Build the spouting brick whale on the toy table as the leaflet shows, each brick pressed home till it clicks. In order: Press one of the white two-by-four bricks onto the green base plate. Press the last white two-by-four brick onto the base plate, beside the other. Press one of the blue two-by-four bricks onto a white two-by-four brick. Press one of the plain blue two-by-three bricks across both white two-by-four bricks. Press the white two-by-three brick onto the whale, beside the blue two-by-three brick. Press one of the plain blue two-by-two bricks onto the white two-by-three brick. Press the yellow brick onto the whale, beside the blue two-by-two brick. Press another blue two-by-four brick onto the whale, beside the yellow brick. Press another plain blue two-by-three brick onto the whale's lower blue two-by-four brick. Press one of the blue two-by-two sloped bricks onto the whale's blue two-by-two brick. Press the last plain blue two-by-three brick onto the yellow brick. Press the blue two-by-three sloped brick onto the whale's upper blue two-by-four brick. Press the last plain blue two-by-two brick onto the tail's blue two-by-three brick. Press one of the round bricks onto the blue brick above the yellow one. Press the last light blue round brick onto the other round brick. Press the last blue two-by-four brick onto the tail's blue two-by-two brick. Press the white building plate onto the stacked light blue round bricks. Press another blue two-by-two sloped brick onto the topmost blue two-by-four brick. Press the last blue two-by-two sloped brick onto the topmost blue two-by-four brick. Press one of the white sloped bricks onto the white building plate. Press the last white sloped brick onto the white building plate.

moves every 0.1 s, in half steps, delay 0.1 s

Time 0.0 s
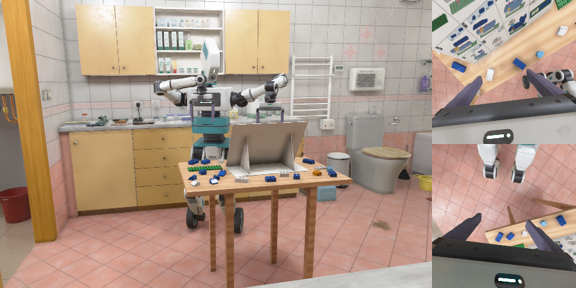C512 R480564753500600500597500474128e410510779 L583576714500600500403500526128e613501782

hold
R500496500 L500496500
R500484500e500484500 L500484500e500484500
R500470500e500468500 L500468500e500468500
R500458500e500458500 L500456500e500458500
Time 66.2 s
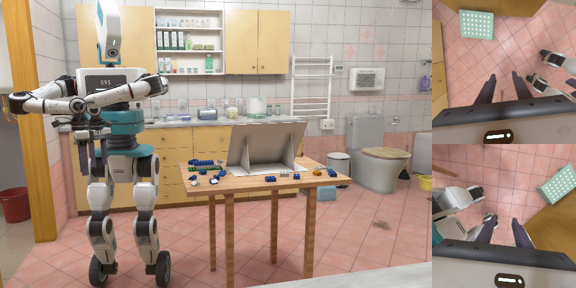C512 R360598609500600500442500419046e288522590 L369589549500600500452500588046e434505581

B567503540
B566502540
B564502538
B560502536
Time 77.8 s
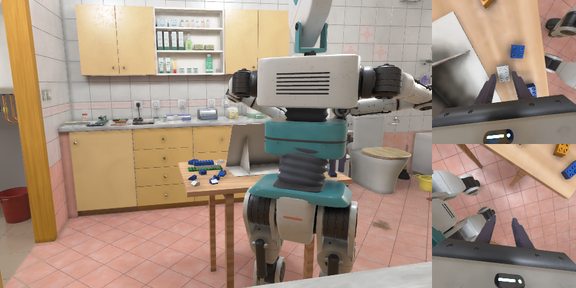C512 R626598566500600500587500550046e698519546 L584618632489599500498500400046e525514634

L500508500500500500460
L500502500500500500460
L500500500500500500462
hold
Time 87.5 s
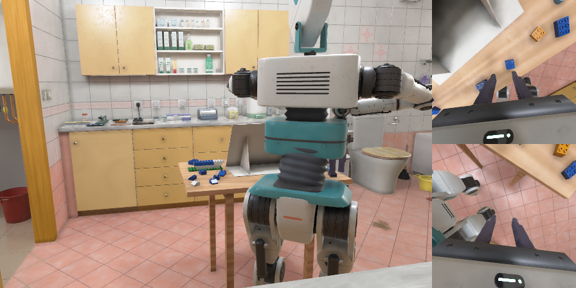C512 R626598566500600500587500550046e698519546 L594604619499600500596501471046e528506635

L521532509501494497500
L509516504501496497500
hold
hold
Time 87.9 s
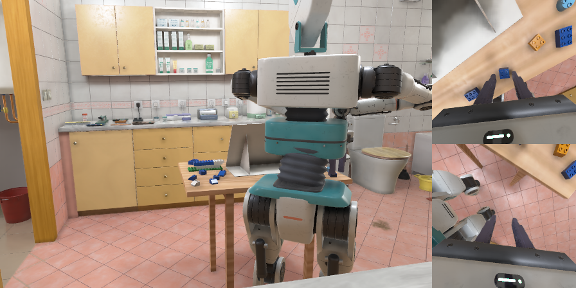C512 R626598566500600500587500550046e698519546 L600611621500600500597500476046e533511634

hold
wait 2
L501500497
hold
hold
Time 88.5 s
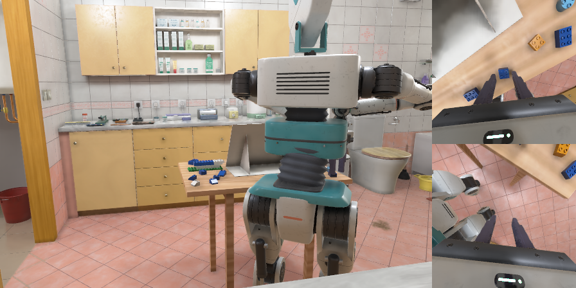C512 R626598566500600500587500550046e698519546 L600611621500600500597500476046e533511634

hold
L500512500
L502522499
L499528498
L499530498e508514498
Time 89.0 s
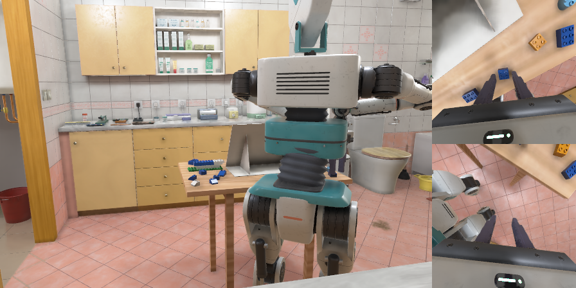C512 R626598566500600500587500550046e698519546 L600614621500600500597500476046e534513634

L500526500e512510498
L501518502
hold
hold
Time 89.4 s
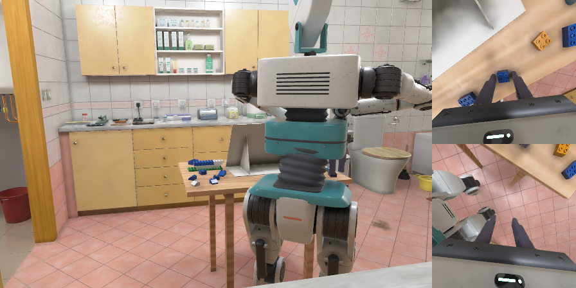C512 R626598566500600500587500550046e698519546 L600619621500600500597500476046e535515633

L500500500500500500460
L500500500500500500460
L500500500500500500460
hold
L500500500500500500460
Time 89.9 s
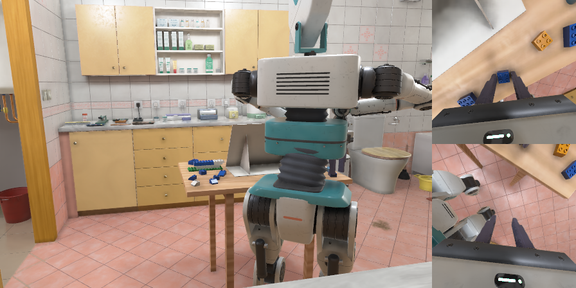C512 R626598566500600500587500550046e698519546 L600619621500600500597500476032e535516633

L500500500500500500490
L500498500500500500490
L500488500500500500490
L498472501
L488454502498498501500
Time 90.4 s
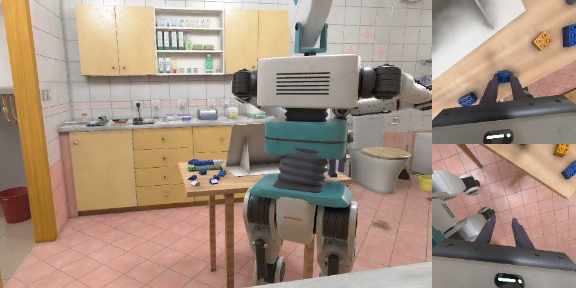C512 R626598566500600500587500550046e698519546 L600618621500600500597500476030e535515633

L476442506498494501500
L453432506500482500500
L432428506500472500500e423450501
L422426504498468501500
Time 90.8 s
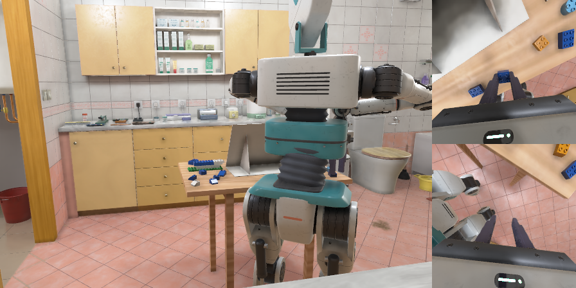C512 R626598566500600500587500550046e698519546 L594606622500600500598500483030e526508635

L419424502498466501500
L417424503499466503500
L417424503499466503500
L420424503499464503500
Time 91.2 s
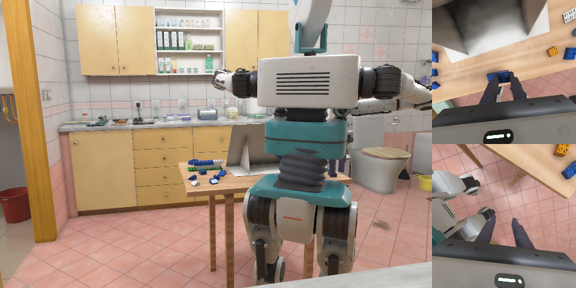C512 R626598566500600500587500550046e698519546 L577589623501600500600499508030e505498631

L421422505499464503500e413472454
L420422508498466501500e415478446
L419424511498466501500
L418424513499466503500
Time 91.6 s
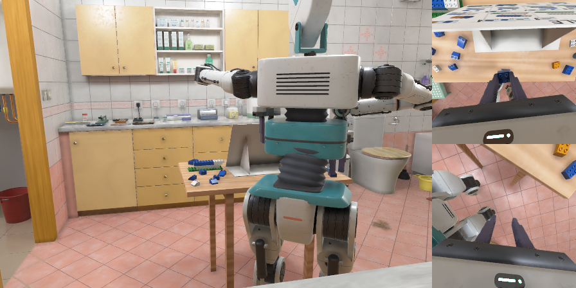C512 R626598566500600500587500550046e698519546 L559572624501600500594499533030e484493621

L419424515499466503500
L419428522499464503500
L417432528498464501500
L415438536498466501500
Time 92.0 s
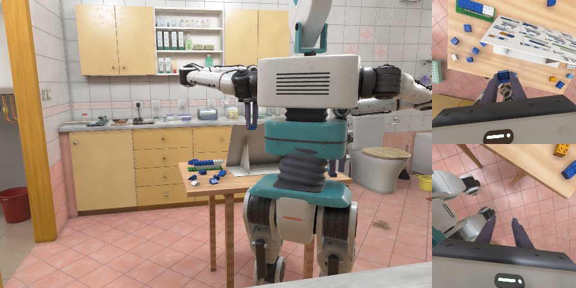C512 R626598566500600500587500550046e698519546 L541556628501600500582499557030e469495608

L413446546499466503500
L413464557499464503500
L414484568499464503500
L425514576501466502500
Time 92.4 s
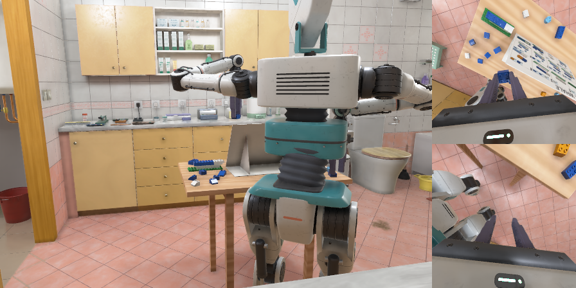C512 R626598566500600500587500550046e698519546 L523544638501600500564500576030e462499600

L437542581501466502500
L450564578501464502500
L460578572502464503500
L470588565504466503500
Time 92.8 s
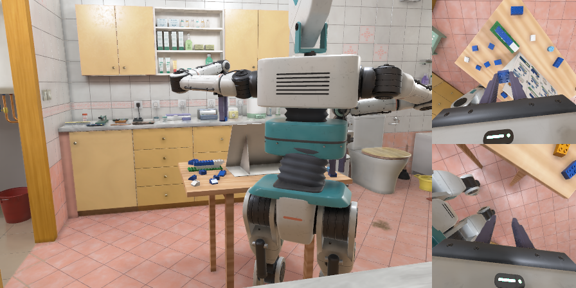C512 R626598566500600500587500550046e698519546 L510552654501600499542501591030e461501599

L478596560503466501500
Re502500499 L486602553503466501500e519494526
L490604549503466501500
L494604542503466501500
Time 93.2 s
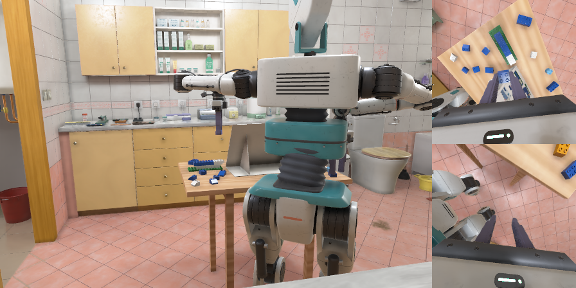C512 R626598566500600500587500550046e698519546 L505572666500600499517501598030e465501604

L498608533500466500500
L500600525502468499500
L501584518503474501500
L501560511503482501500
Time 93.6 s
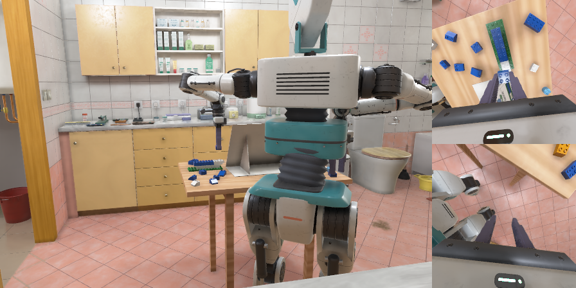C512 R626598566500600500587500550046e698519546 L504594674500600499492501600030e471502611

L503536505503490501500
L501516502
L500506500500498500500
hold
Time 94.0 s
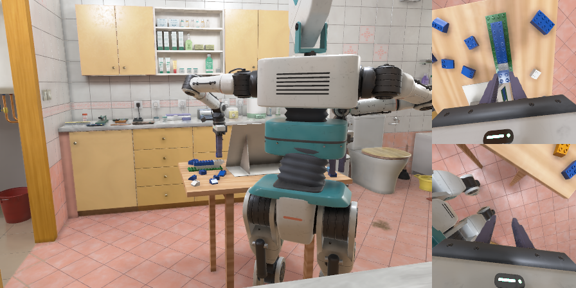C512 R626598566500600500587500550046e698519546 L505603675500600500483500599030e474504614

hold
L501510502
L501520502
L501522502
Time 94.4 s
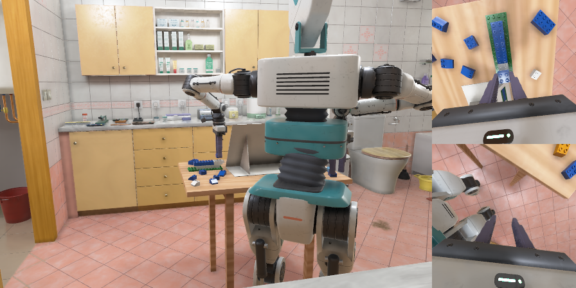C512 R626598566500600500587500550046e698519546 L505604675500600500482500598030e474505614

L500518500e508496510
L500514500e508498507
L501512497
L501516497498500501500
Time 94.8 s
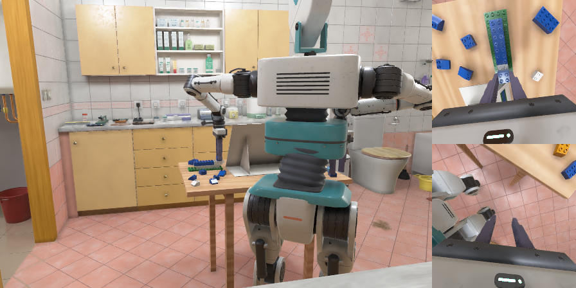C512 R626598566500600500587500550046e698519546 L505608675500600500482500598030e476505616

L500520496
hold
hold
L501508497
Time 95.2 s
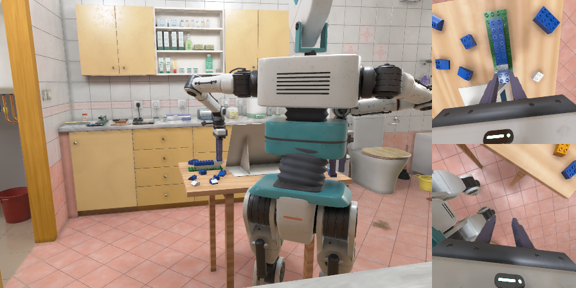C512 R626598566500600500587500550046e698519546 L505608675500600500482500598030e476505616

L500502500500500500516
L500500500
hold
hold
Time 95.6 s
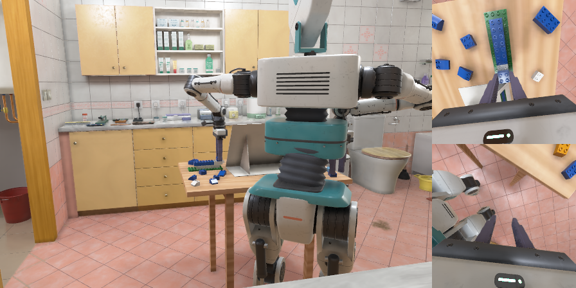C512 R626598566500600500587500550046e698519546 L505608675500600500482500598030e476505616

hold
hold
L500498500
L502488499
L502474499
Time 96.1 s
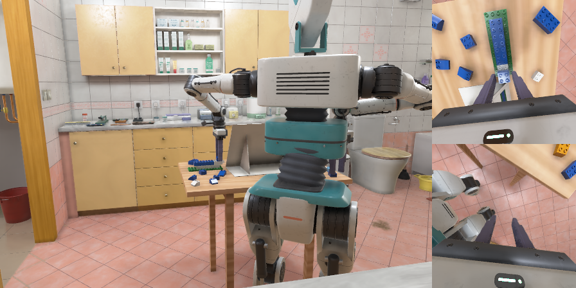C512 R626598566500600500587500550046e698519546 L505608675500600500482500598046e476505616

L501450497500502500500
L503426496500504500500
L505404493500512500500
L511390487498520501500
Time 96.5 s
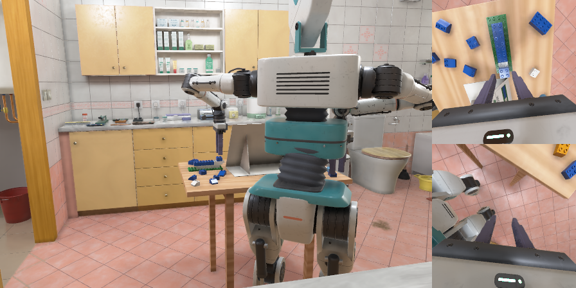C512 R626598566500600500587500550046e698519546 L505598675500600500484500599046e473503613

L514384481498522501500
L521384472497522499500
L529388466497522499500e489482483
L537394459498522501500e495478491
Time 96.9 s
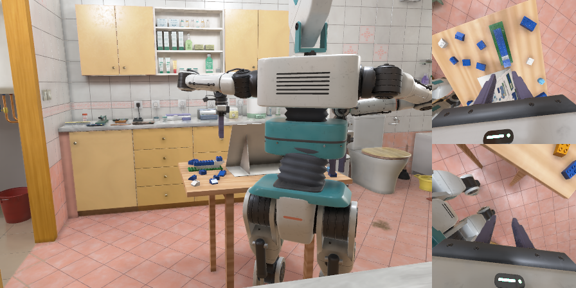C512 R626598566500600500587500550046e698519546 L509572671500600500499500600046e468500608

L551402451498524501500
L563412444498524501500
L575428442498522501500
L587446438497522499500
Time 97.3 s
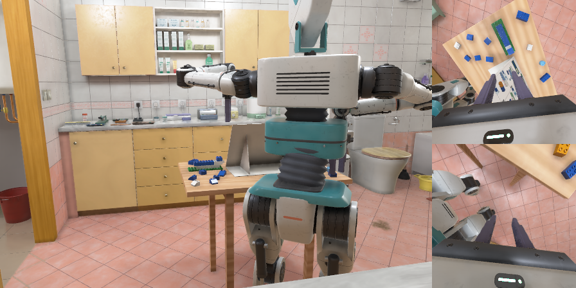C512 R626598566500600500587500550046e698519546 L519550660500600501517499599046e467495607

L598466437497524499500e531468526
L603486438497524499500e541464532
L609504444499522498500e551466538
L611520448499522498500e560470542
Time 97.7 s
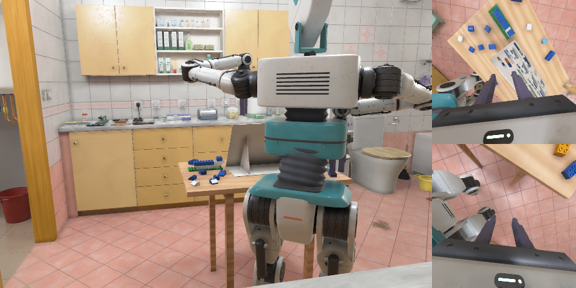C512 R626598566500600500587500550046e698519546 L539542647499600501534500594046e474489612

L610534455499522498500e569478546
L610546459497522499500e579482548
L609554465498522497500e587490546
L607560470498524497500e590500544
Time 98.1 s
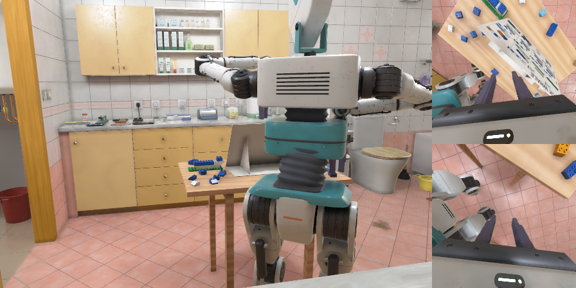C512 R626598566500600500587500550046e698519546 L562548636499600501549500587046e490483622

L604566477499524498500e596508541
L602572482499522498500e602516535
L601576485499522498500
L599578489501524497500
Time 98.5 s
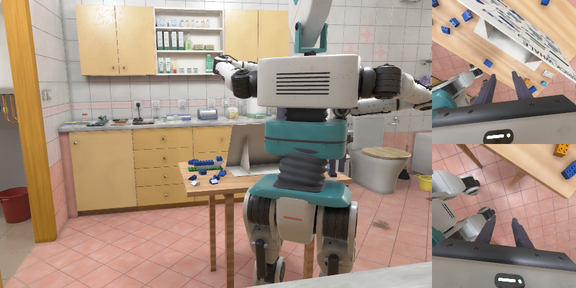C512 R626598566500600500587500550046e698519546 L585562630498600500564501577046e511484630

L596584495500522496500
L591588500500522496500
L589590503501524497500
L586592507501524497500e594552492
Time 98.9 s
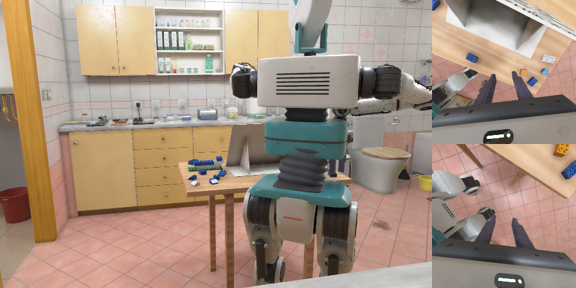C512 R626598566500600500587500550046e698519546 L605580629499600500576501565046e533493634

L581594514501522497500
L574594518501522497500
L561586519502520499500
L547572519502516499500
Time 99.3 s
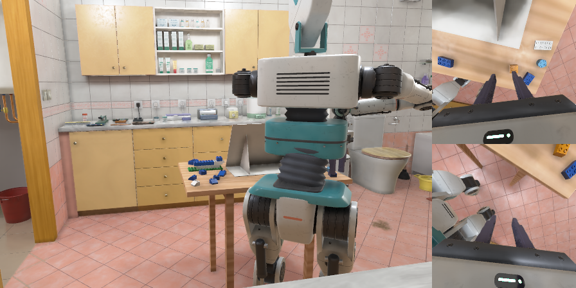C512 R626598566500600500587500550046e698519546 L623599631499600499586501551046e552506630

L528552514501510497500
L514534508501506497500
L507516505
hold
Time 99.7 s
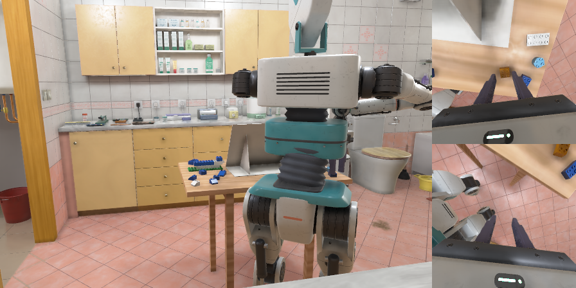C512 R626598566500600500587500550046e698519546 L630611633500600499590501543046e560515626

L501502502
hold
hold
hold
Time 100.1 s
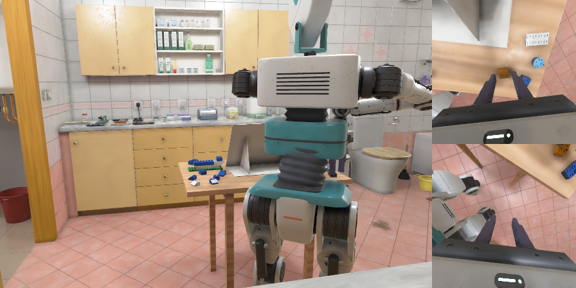C512 R626598566500600500587500550046e698519546 L630612634500600500590500543046e561516626

L500510500
L500522500
L500530500
L500530500
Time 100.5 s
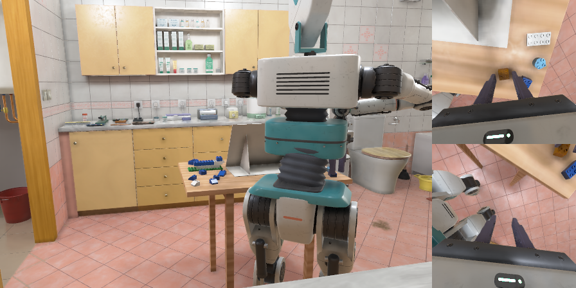C512 R626598566500600500587500550046e698519546 L630615634500600500590500543046e561517625

L500524500
L498518501
hold
L500502500
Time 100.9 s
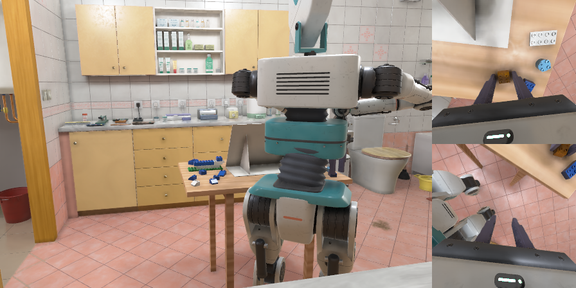C512 R626598566500600500587500550046e698519546 L630620634500600500590500543046e562521624

L502500499500500500460
L500500500500500500460
L500500500500500500460e503492501
hold
hold
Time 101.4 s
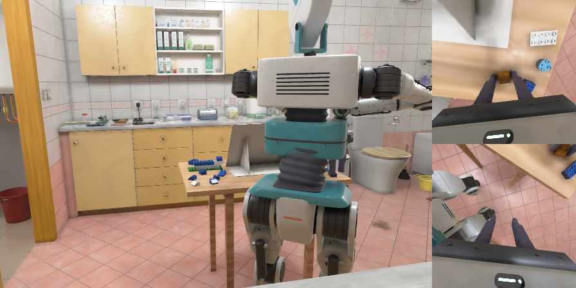C512 R626598566500600500587500550046e698519546 L630620634500600500590500543042e562520624

L500500500500500500469
L500498500
L500488500
L498472501
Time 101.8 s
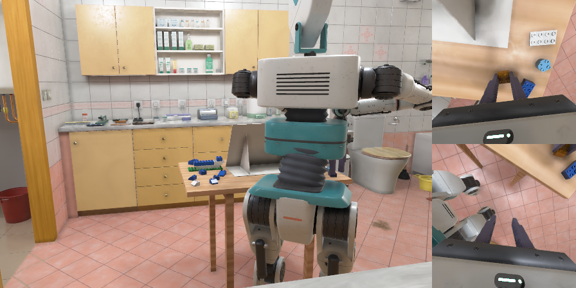C512 R626598566500600500587500550046e698519546 L630619634500600500590500543030e562520624

L495448503500498500500
L487426505500494500500
L464414502498488501500
L443410497498482501500e439432529
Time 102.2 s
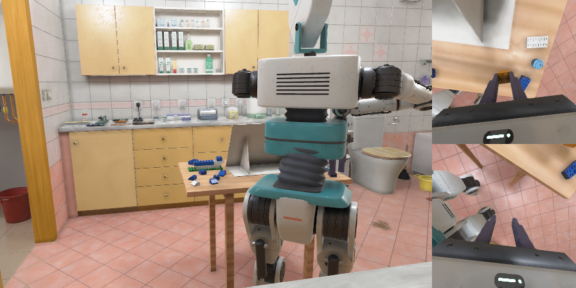C512 R626598566500600500587500550046e698519546 L628606634500600500589499546030e559513627

L431412495498480501500
L424418492498478501500
L423422493498478501500
L419424494499480503500
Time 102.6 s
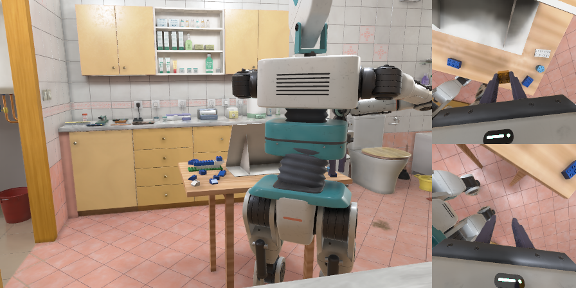C512 R626598566500600500587500550046e698519546 L612587633501600500581499559030e542499633

L417424495499480503500e417448498
L418424500498478501500
L415424504497478502500
L415426508497478502500
